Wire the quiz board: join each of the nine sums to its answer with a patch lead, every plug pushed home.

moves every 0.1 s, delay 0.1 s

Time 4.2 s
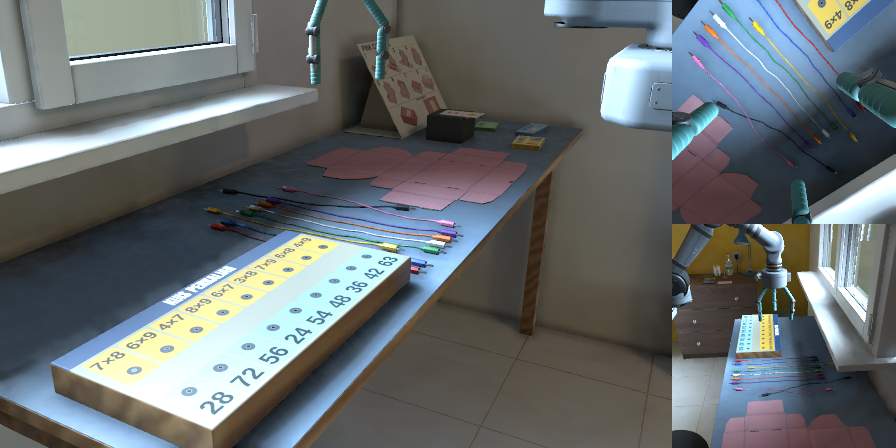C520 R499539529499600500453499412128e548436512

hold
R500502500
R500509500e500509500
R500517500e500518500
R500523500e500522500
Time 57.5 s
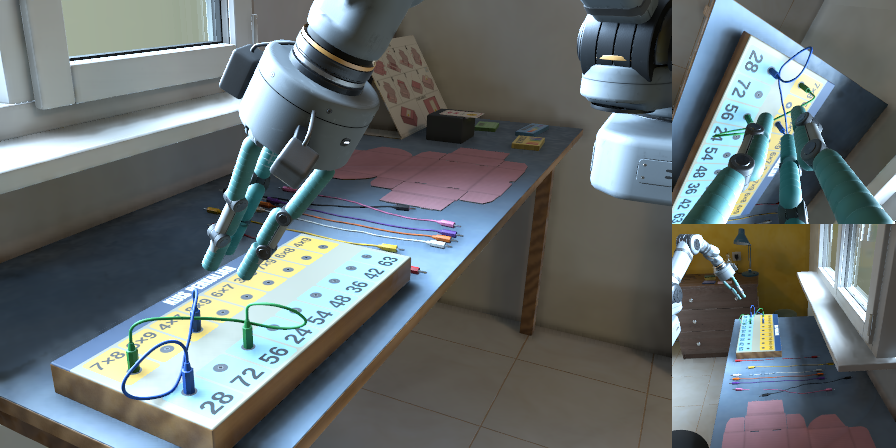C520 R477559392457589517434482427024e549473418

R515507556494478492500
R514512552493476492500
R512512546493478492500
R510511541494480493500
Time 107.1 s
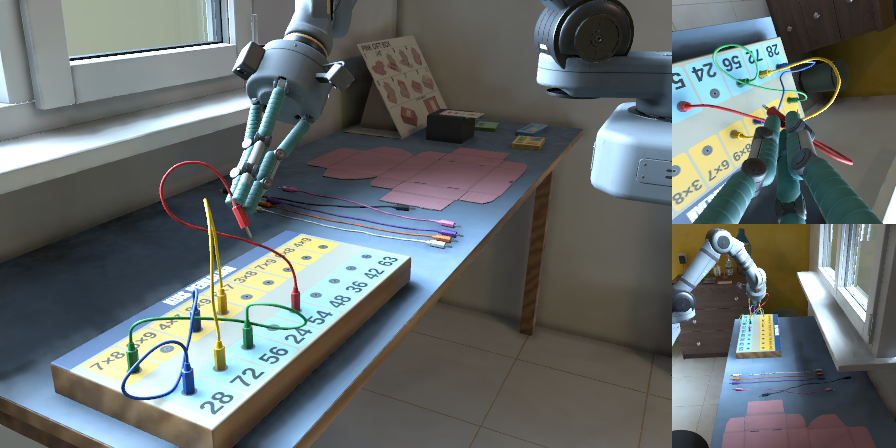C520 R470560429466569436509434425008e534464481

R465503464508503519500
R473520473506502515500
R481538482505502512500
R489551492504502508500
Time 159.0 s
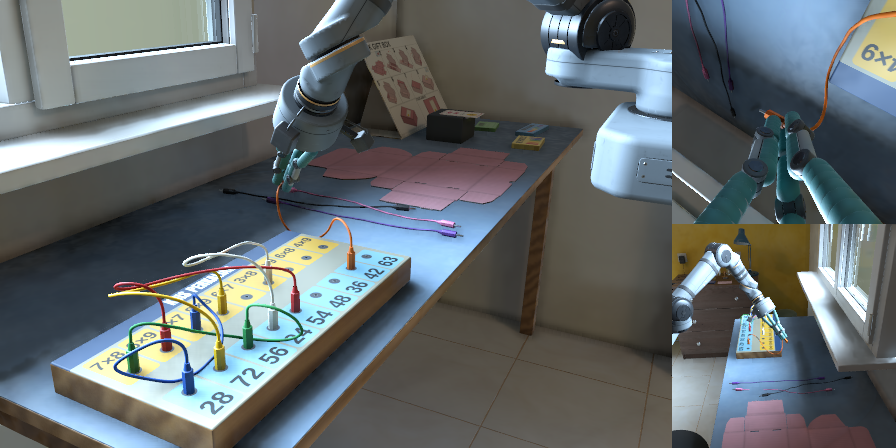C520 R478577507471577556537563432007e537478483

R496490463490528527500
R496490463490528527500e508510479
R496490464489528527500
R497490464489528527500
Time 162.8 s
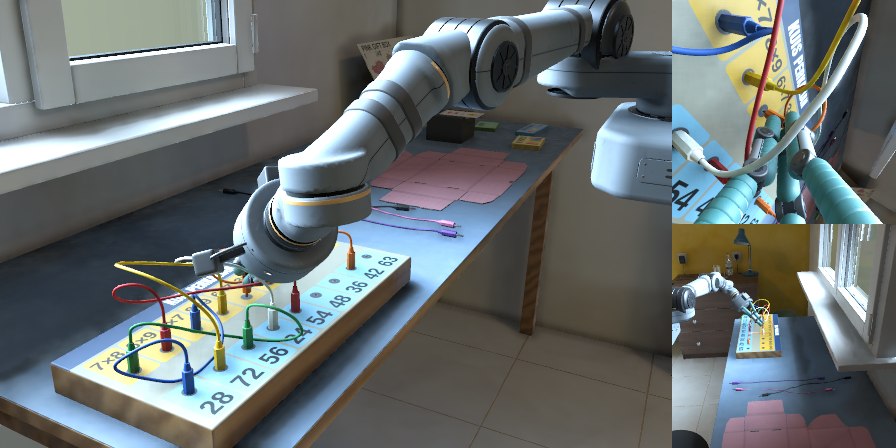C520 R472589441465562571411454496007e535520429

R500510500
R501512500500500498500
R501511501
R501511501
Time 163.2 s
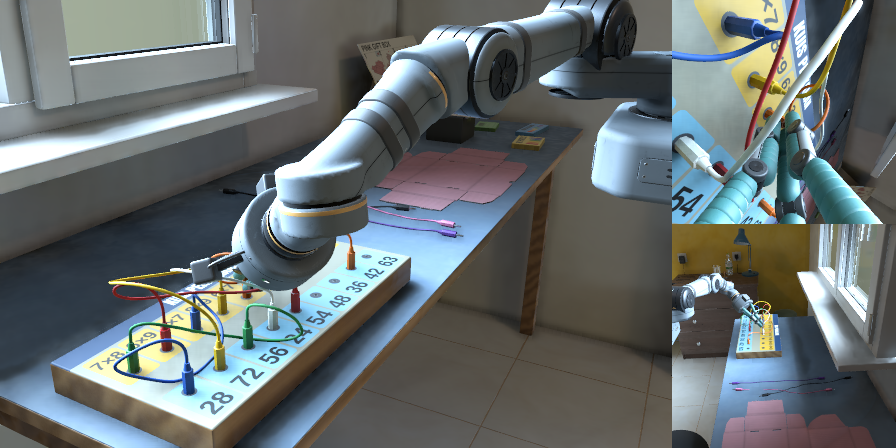C520 R472591440466561571411455496007e534523428

hold
hold
hold
R501505501498500499500
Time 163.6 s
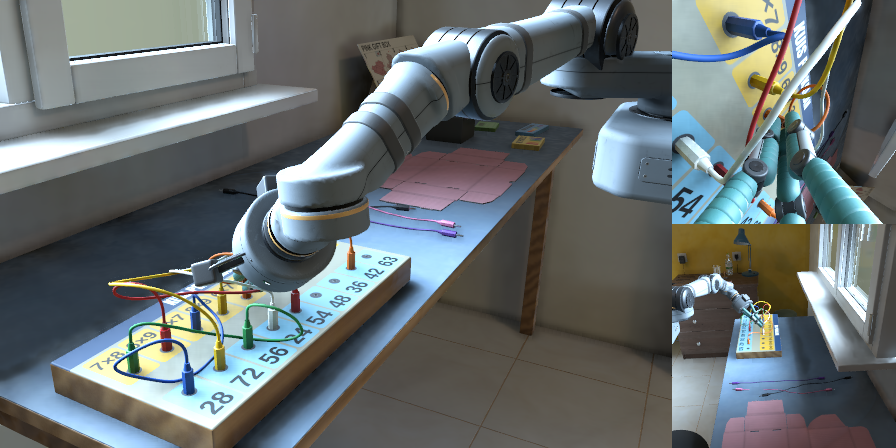C520 R472591440465560572411454495007e534523427

R501501501498500500517
R501499500
hold
R500500500
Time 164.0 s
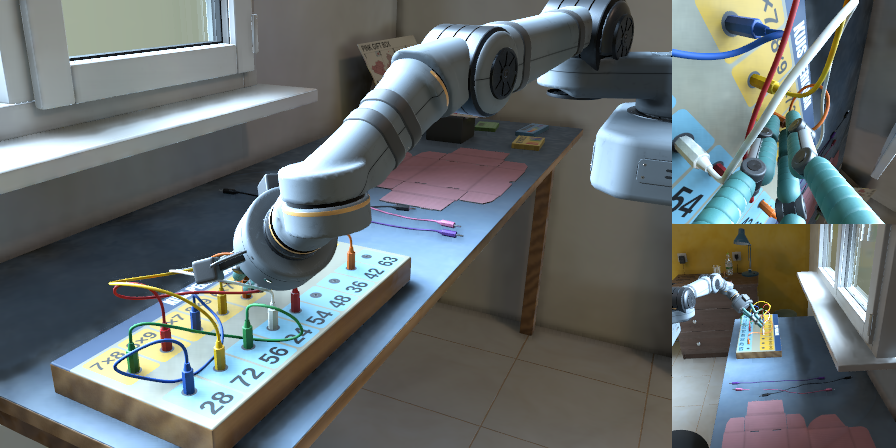C520 R472590440465561571411454496012e535522428

hold
hold
R501499499
R503494493
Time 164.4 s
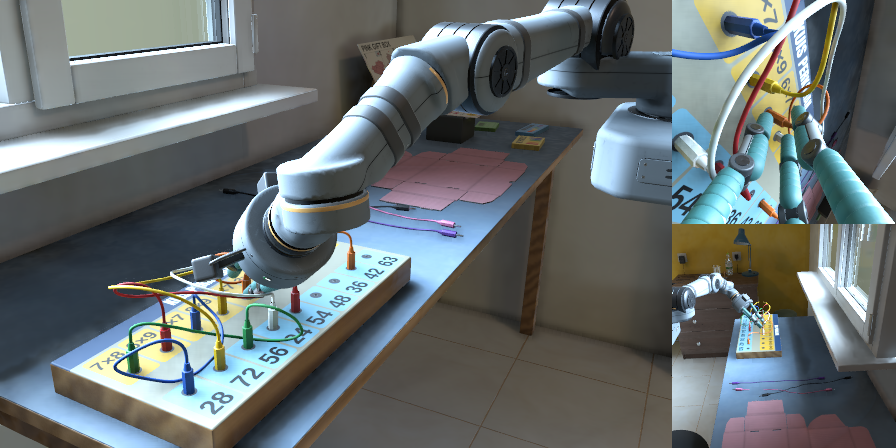C520 R472590440465562570411454496024e535522429

R506486487499500500500
R509470483494500497500
R510455485486500493500
R508443494477499488500
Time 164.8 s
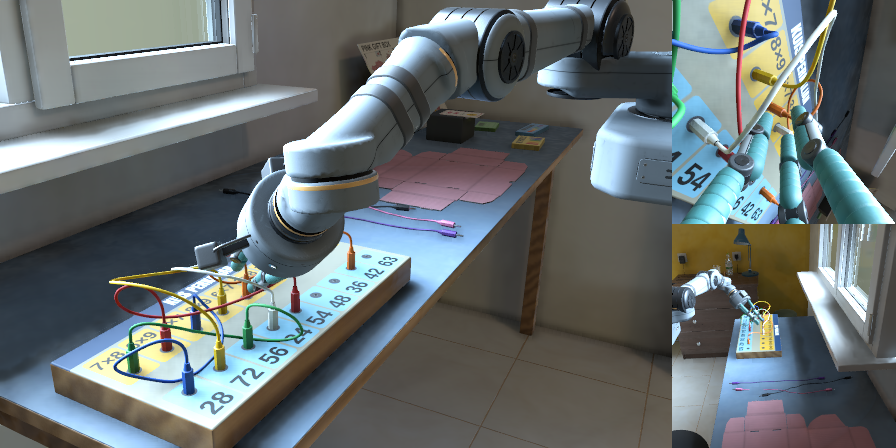C520 R475584435466565568410456498024e536515428

R507439503471498484500
R512446515476497485500
R518457525484496488500
R525477537488494489500
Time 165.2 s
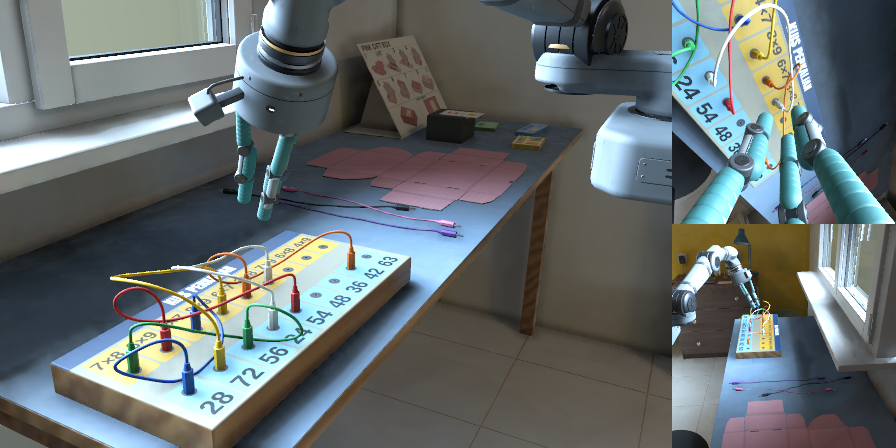C520 R479559436480590540403475507024e537489447

R530495548487491488500e520478565
R533508556485490486500
R534514558484489484500
R534519556484488484500
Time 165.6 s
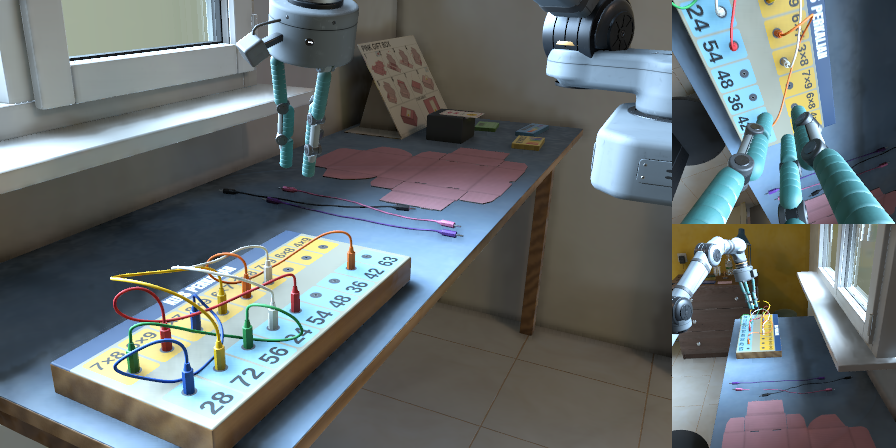C520 R491554455492598519400493498024e545478474

R534523555484488484500
R533524555484489484500
R532525555483489484500
R532525554483488484500e491516547
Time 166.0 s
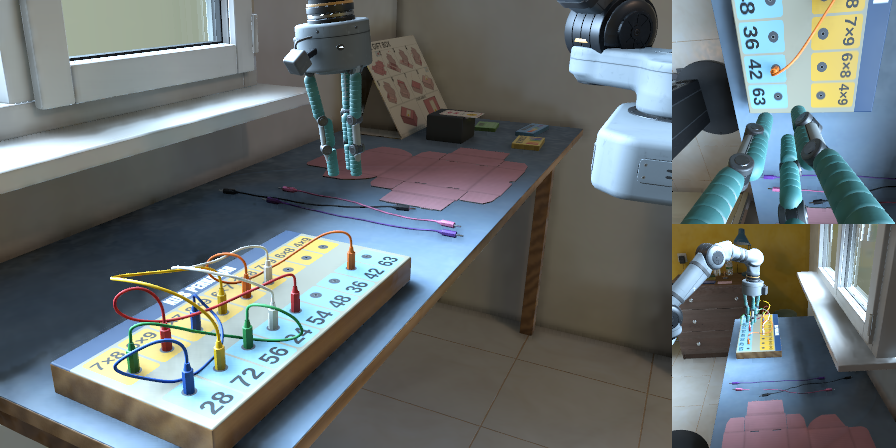C520 R505563480514599497403513479024e549476498

R532525553484488485500e487522544
R532525553485489485500e483525542
R532526553485489486500e483530542
R533527550487490488500
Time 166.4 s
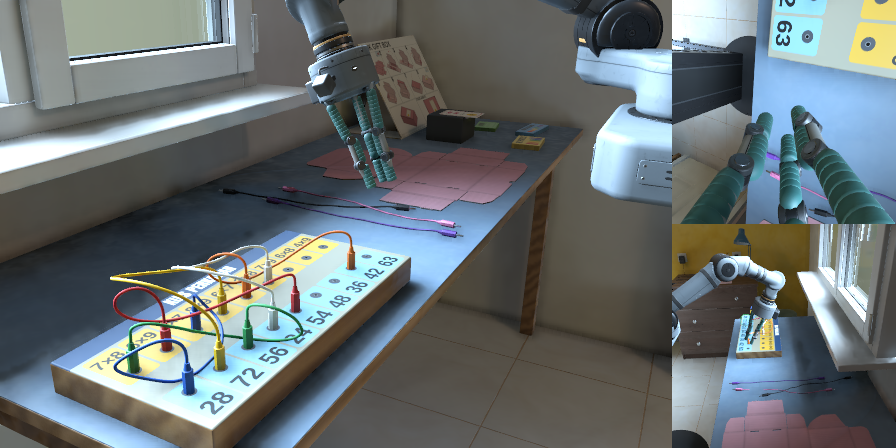C520 R519574504538590478413527458024e544484518

R534528548490492491500
R533529541494494494500
R532529533497496496500
R524523518
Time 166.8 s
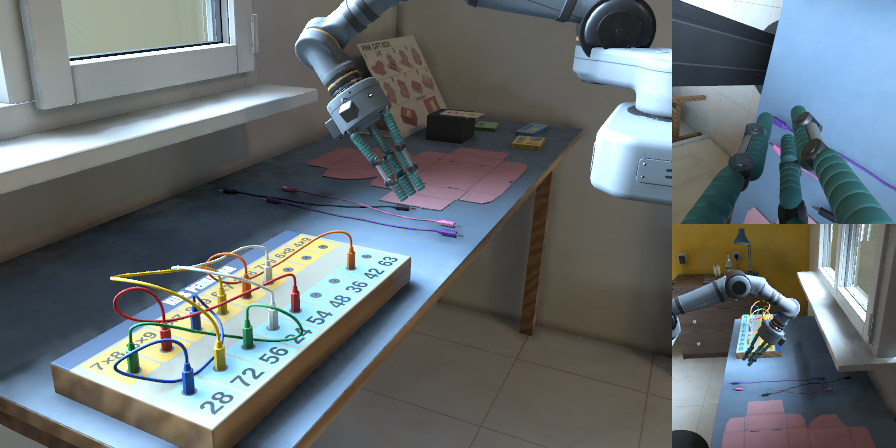C520 R533587524554579469423530444024e541496534

R514516507
R506508501
hold
hold
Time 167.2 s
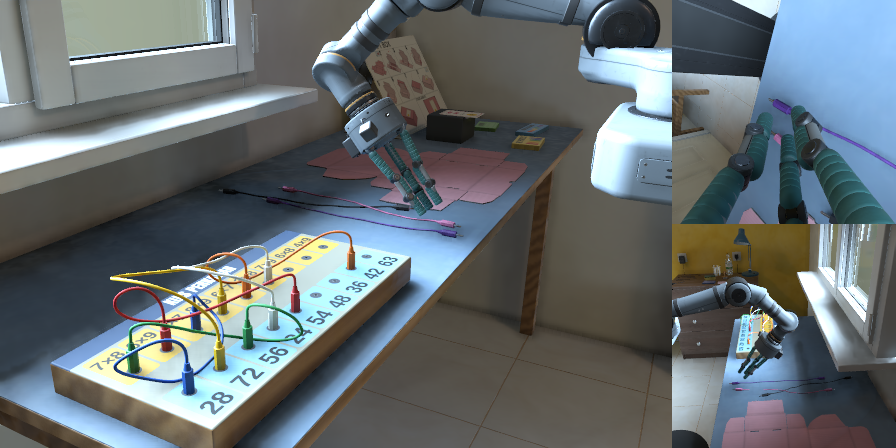C520 R540594529555577469425531442024e543500538

hold
R504509498500499500500
R509517496500498500500
R511518495
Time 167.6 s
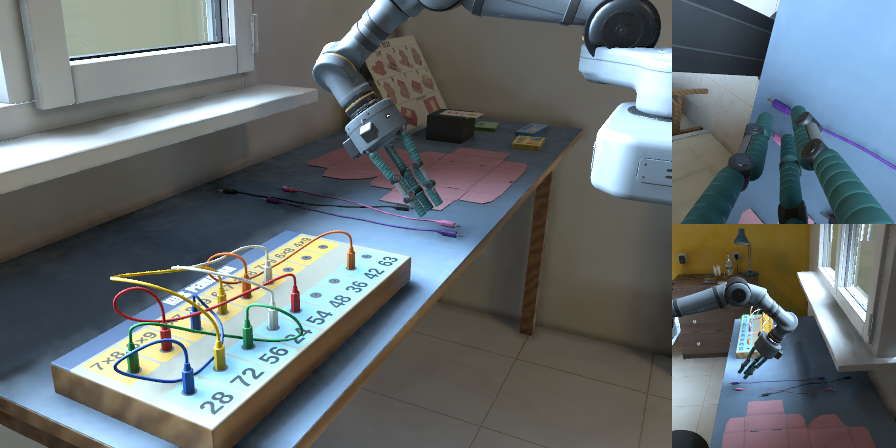C520 R541596529555578470425531442024e543500538

R510515495501499500500e504508497
R507511496e506507497
R504507497e504504498
R503504498e500502500
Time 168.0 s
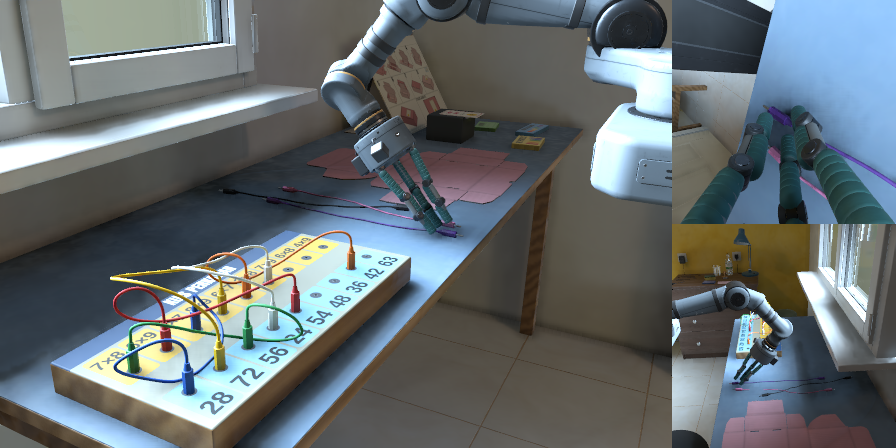C520 R545603527556578472426532441024e545504537

R502503499499500500476
R502504499
R502504500500500500500
R503503501
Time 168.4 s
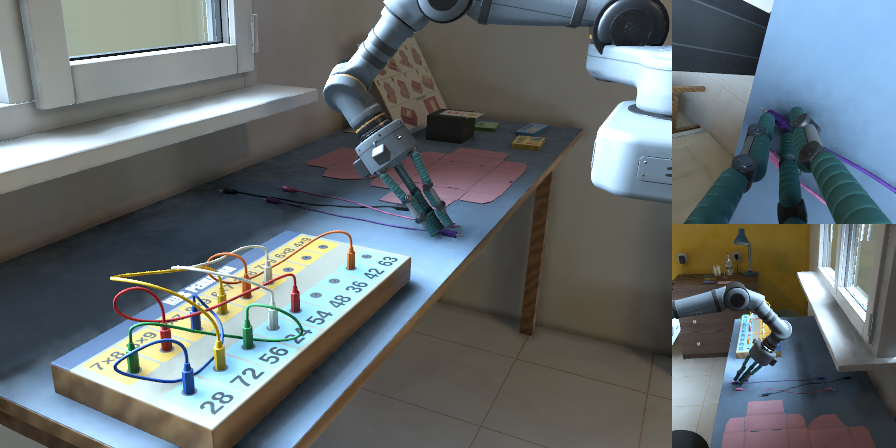C520 R545604526556578471426531441017e545504537

hold
hold
hold
R501491500
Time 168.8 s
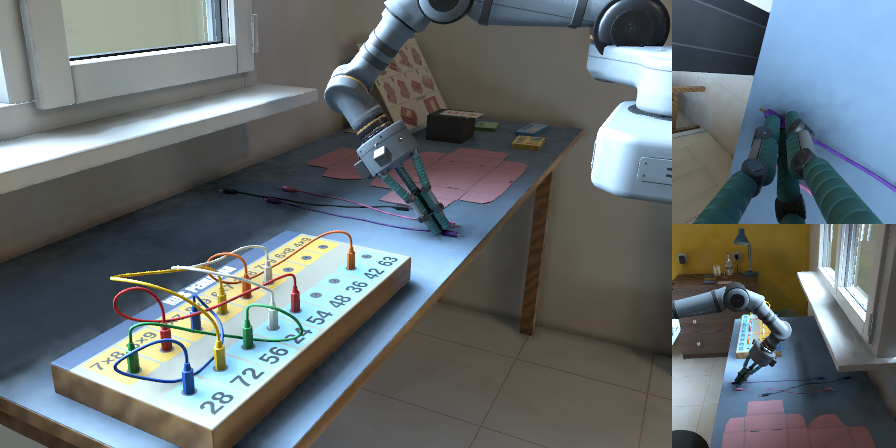C520 R546604527556578471426531441008e545505537

R500479500502500500500
R497461497507502501500
R493447493513503503500
R485445485523504506500
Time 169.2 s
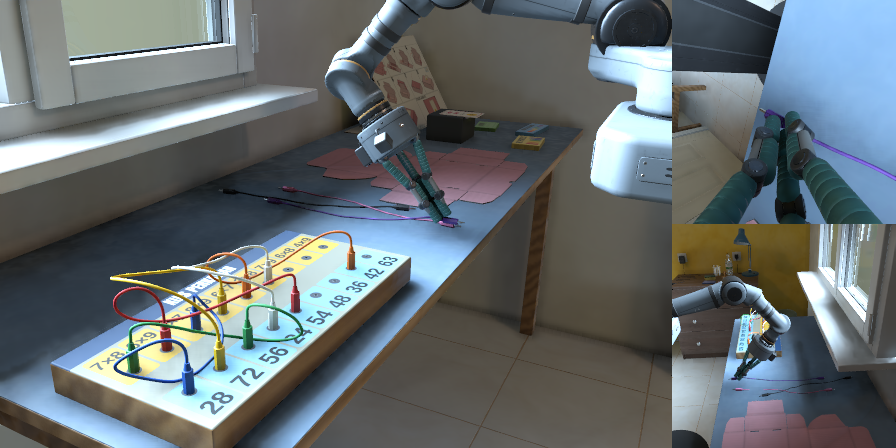C520 R545595526554580474425533443007e548496535

R476451477532505508500
R467460471537504511500e509469438
R460468467537502515500e504483436
R455476464534499520500e502493436
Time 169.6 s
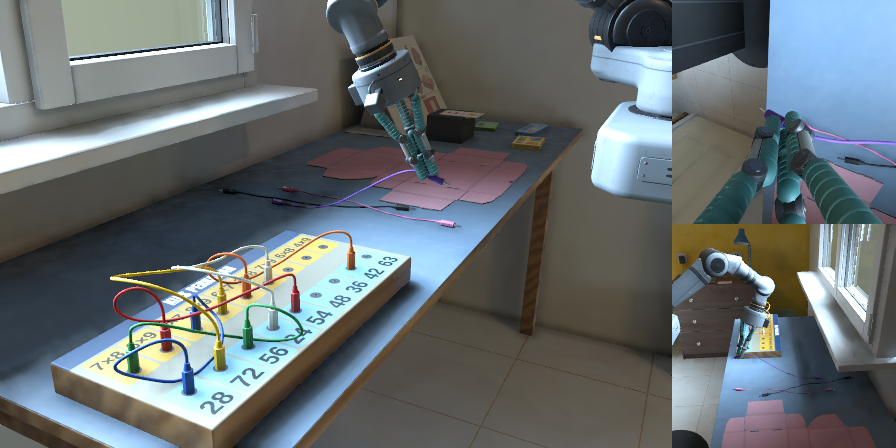C520 R536574517541591508416542465007e555476514

R451482462532497525500e502502438
R449487461526497531500
R449492460520496536500
R453496460514497538500
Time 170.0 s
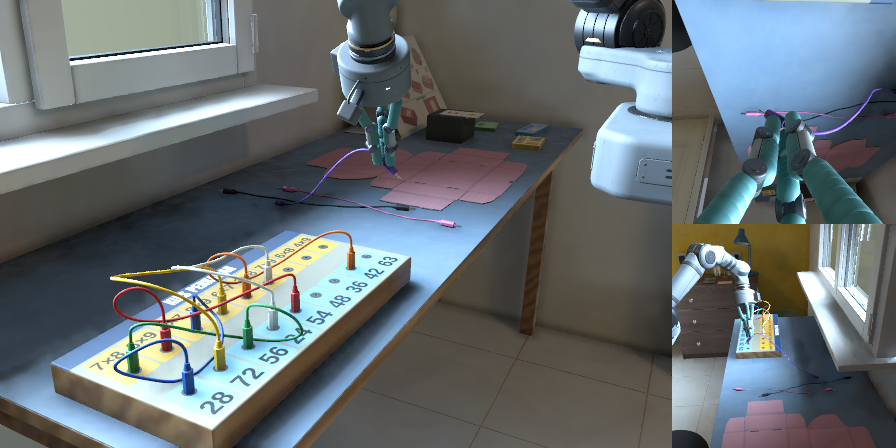C520 R516565501508586550404521479007e557475489

R456500458509498539500
R461510458505499534500
R467522462503500527500
R476537473501501516500
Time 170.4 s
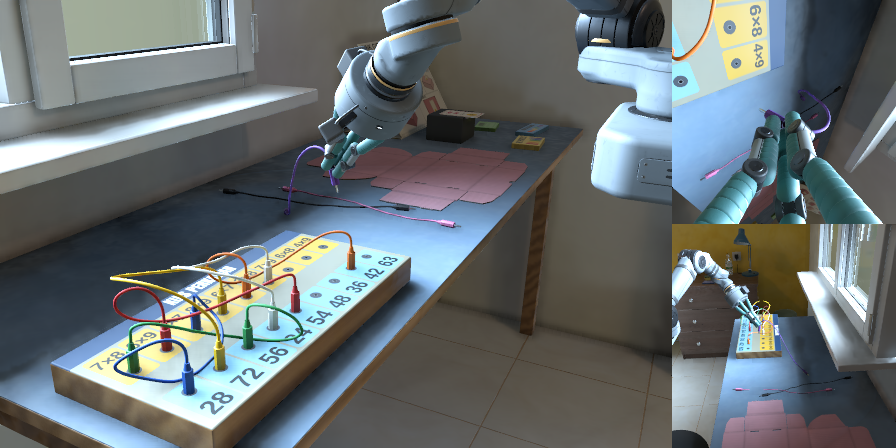C520 R498566483464569562407471478007e562485472

R485546484500500508500
R492539494
R498525499500499501500
R500512501
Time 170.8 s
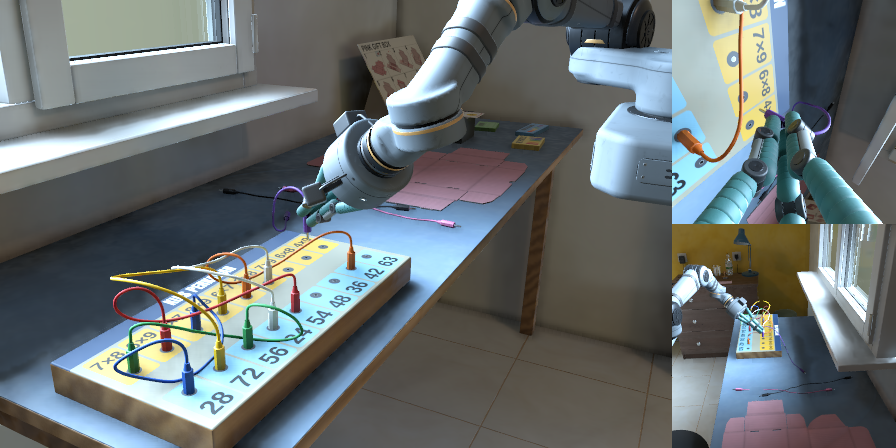C520 R491582475454562564412457478007e557501463

hold
hold
R500501500
hold
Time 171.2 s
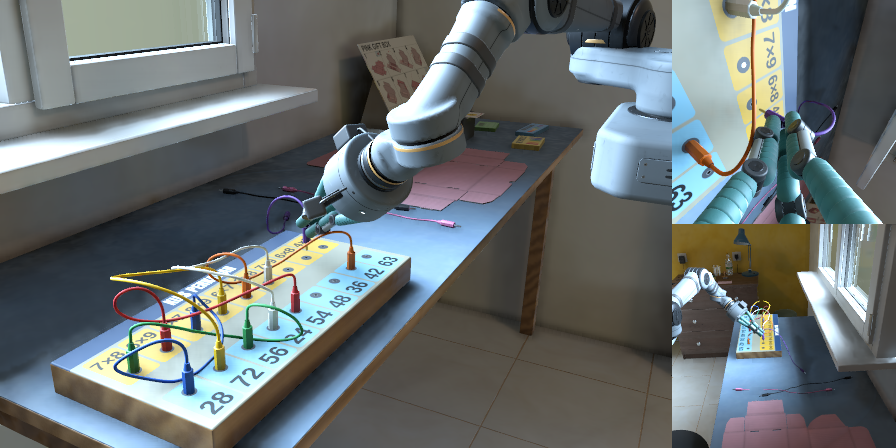C520 R491585475454562563412457478007e557503463

hold
hold
R499490503
R498479504500502500500
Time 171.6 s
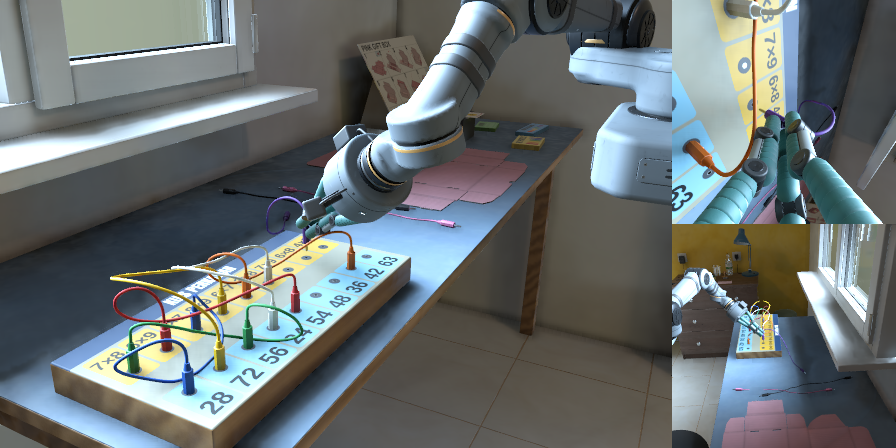C520 R491585475454562563412457478007e557504462

R498469505499506500500
R498466503500510500500
R500478499500510500500
R502497495501508500500
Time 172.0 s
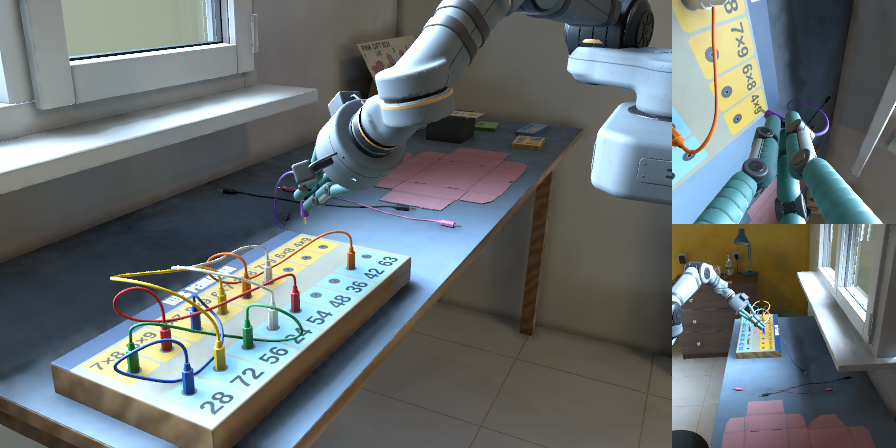C520 R490573477459562566411457485007e555496464

R502518495501506500500
R501534496501505500500
R500534498500503500500
R500523499
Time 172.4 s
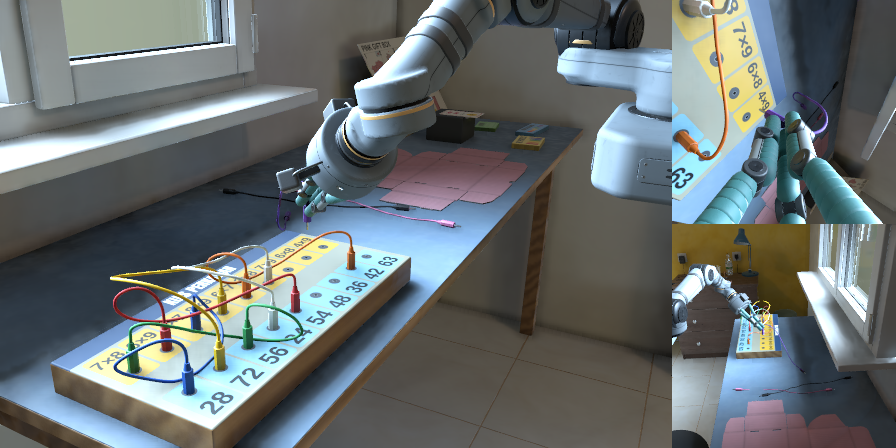C520 R490579475466562571410457494007e550503459

R500511500
hold
R500500500
hold
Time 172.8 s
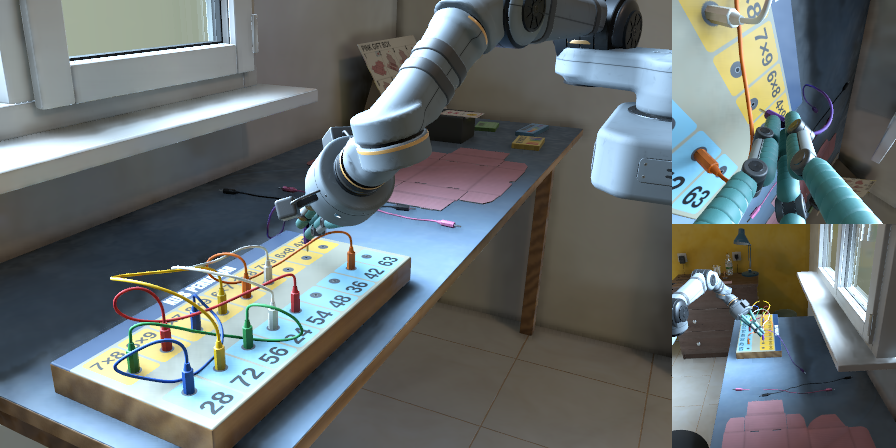C520 R490585475467562571410457495007e549507458

hold
hold
R499502496500500502500
R499504493499500503500
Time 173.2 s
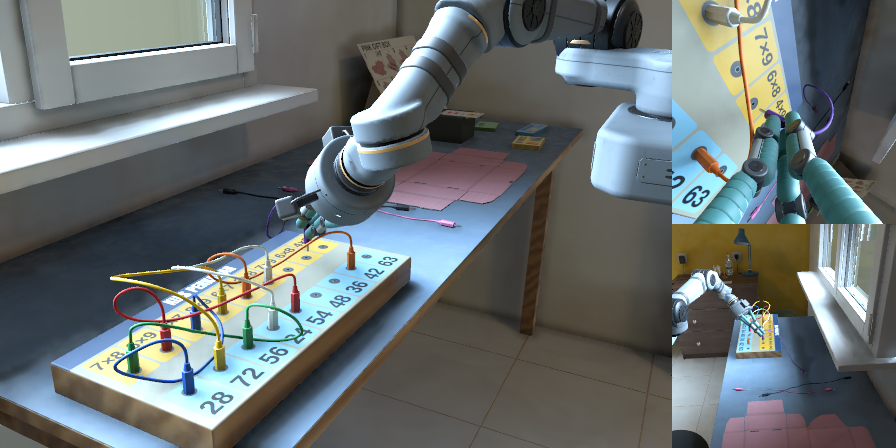C520 R490585475467562571410457495007e549507458

R499504495
R500504500
R500504503
R500504503
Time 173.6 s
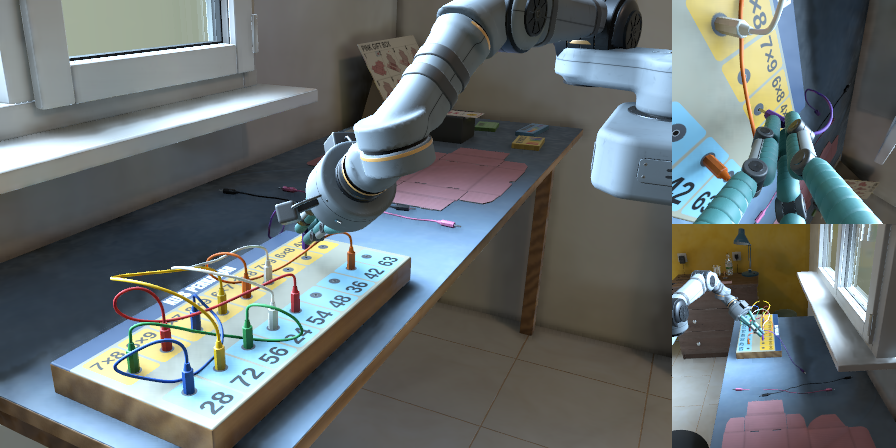C520 R490587473465562570411455496007e549509457

R500504501
R500505500
R500504500
hold
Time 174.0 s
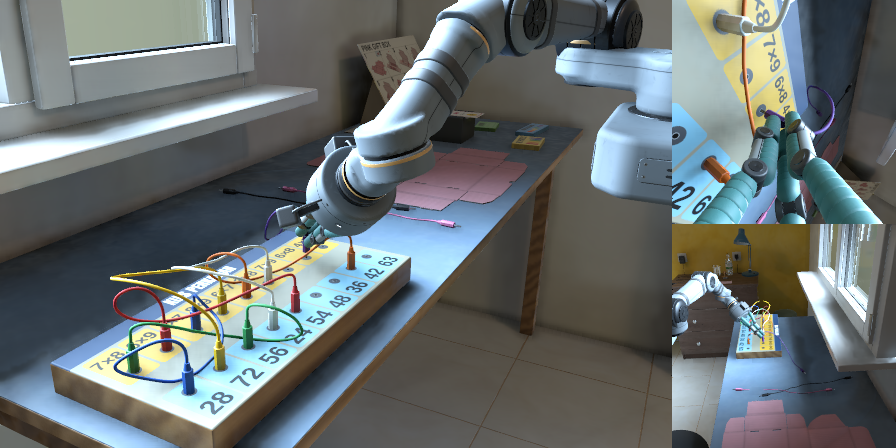C520 R490588474465562570411455495007e549510458

hold
R500505500499500499500
R500509500
R500510501500500499500
